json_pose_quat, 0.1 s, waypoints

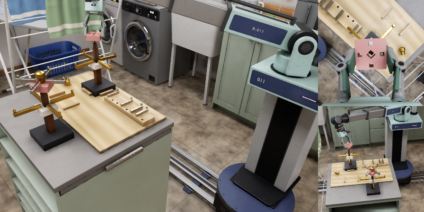R 626 -595 263, 31 31 -90, 71 -71 0, 55. Base. Camera 1222 390 635, -60 -60 -53, -72 69 4
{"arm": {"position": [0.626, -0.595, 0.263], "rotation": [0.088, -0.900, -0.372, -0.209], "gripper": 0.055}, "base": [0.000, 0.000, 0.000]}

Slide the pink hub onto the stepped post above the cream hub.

{"arm": {"position": [0.626, -0.595, 0.256], "gripper": 0.046}}
